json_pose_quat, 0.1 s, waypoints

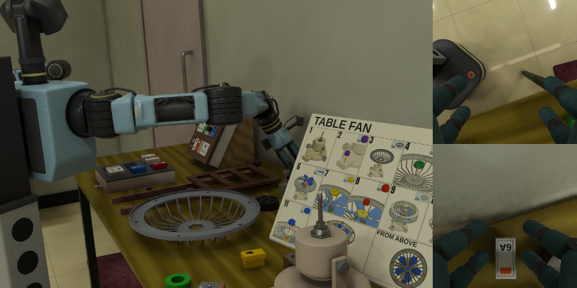R 603 -450 45, 32 -34 -88, -73 -69 0, 36, tips 19 -26 131, 19 26 131, -19 26 131, -19 -26 131. L 293 312 150, -17 20 -97, 77 64 0, 77, tips 19 47 131, 19 -46 131, -19 -47 131, -19 47 131. Base. Camera -727 -1148 481, 78 58 -23, 59 -81 -6
{"right": {"position": [0.603, -0.450, 0.045], "rotation": [0.095, 0.891, -0.383, 0.223], "gripper": 0.036, "thumb": [0.019, -0.026, 0.131], "index": [0.019, 0.026, 0.131], "middle": [-0.019, 0.026, 0.131], "ring": [-0.019, -0.026, 0.131]}, "left": {"position": [0.293, 0.312, 0.150], "rotation": [0.119, -0.421, -0.898, -0.056], "gripper": 0.077, "thumb": [0.019, 0.047, 0.131], "index": [0.019, -0.046, 0.131], "middle": [-0.019, -0.047, 0.131], "ring": [-0.019, 0.047, 0.131]}, "base": [0.000, 0.000, 0.000]}

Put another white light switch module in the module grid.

{"right": {"position": [0.602, -0.450, 0.044], "rotation": [0.096, 0.890, -0.387, 0.223], "gripper": 0.015, "thumb": [0.019, -0.015, 0.131], "index": [0.019, 0.014, 0.131], "middle": [-0.019, 0.014, 0.131], "ring": [-0.019, -0.013, 0.131]}, "left": {"position": [0.292, 0.313, 0.150], "index": [0.019, -0.047, 0.131], "ring": [-0.019, 0.045, 0.131]}}
